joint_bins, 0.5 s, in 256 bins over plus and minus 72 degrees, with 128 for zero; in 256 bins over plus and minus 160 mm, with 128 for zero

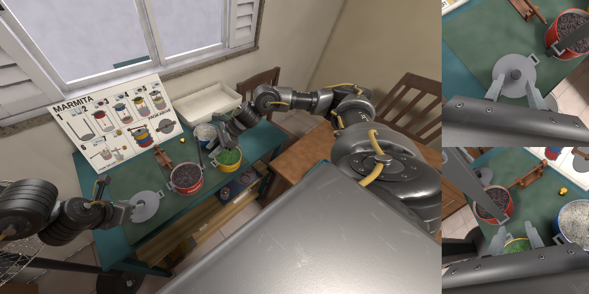R joints 61 64 -71 116 -50 2 -113, 482 -247 104, 23 63 -74, 94 -35 -1, 40. L joints 66 29 -78 126 -78 -37 -53, 452 82 73, 33 -37 -87, -74 -67 0, 45. Torso joints 769. Base. Camera 114 -44 621, 53 -37 -76, -57 -82 0

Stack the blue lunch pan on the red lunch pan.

123 132 130 139 134 100 157 92 128 128 128 128 128 128 128 105 128 128 128 128
